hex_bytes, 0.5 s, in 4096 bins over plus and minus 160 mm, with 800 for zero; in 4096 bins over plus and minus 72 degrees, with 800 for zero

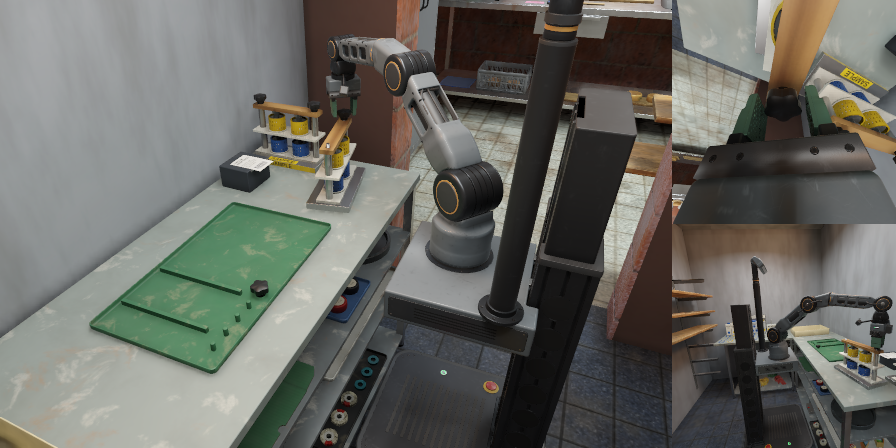R 12 550 1476, 0 100 0, -98 0 -20, 49. Base. Camera 1575, -1 55 84, 100 2 0

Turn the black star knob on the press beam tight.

7FB804809800803E45A14800800800
